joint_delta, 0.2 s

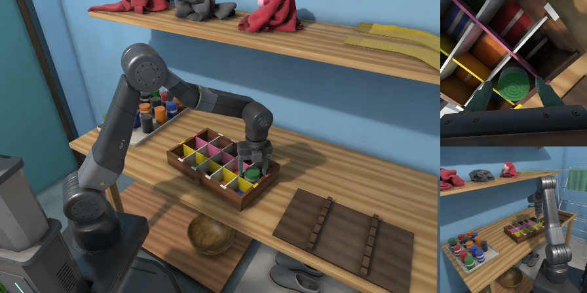R joints 52 39 73 0 68 -72, 343 -471 80, 0 0 -100, 34 -94 0, 75. Torso joints 322. Base. Camera -441 -540 768, 78 19 -60, 24 -97 1

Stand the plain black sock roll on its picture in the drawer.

R493482494500523507500 B500500500
